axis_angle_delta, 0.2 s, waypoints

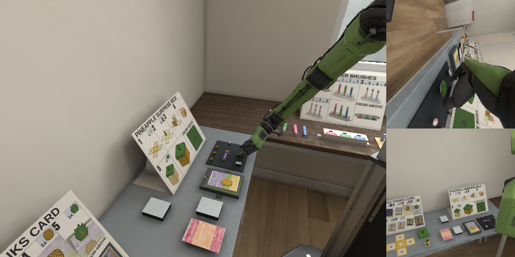R 139 -536 41, 53 -48 -70, 71 71 4, 33, tips 15 14 125, 15 80 125, 6 43 74, -10 40 66. Camera 745 150 728, -38 -76 -53, -89 45 -2

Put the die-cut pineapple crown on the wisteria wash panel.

position: -0.1 -0.1 -1.2; rotation: -0.83 -0.47 -0.30 3.3; gripper: 3.3; thumb: 0.0 0.0 0.0; index: 0.0 0.0 0.0; middle: 0.0 0.0 0.0; ring: 0.0 0.0 0.0
